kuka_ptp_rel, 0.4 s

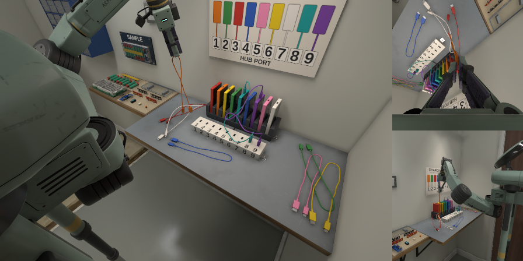R joints -75 111 52 98 -112 -108 6, 654 138 322, 28 -3 -96, 64 75 17, 3. Torso joints 585. Base. Camera 168 -330 534, 58 47 -66, 60 -80 -4

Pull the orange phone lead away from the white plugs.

PTP_REL {A1 -0.42, A2 -1.68, A3 -2.13, A4 1.73, A5 1.73, A6 0.69, A7 7.86}
GRIP(6.0)
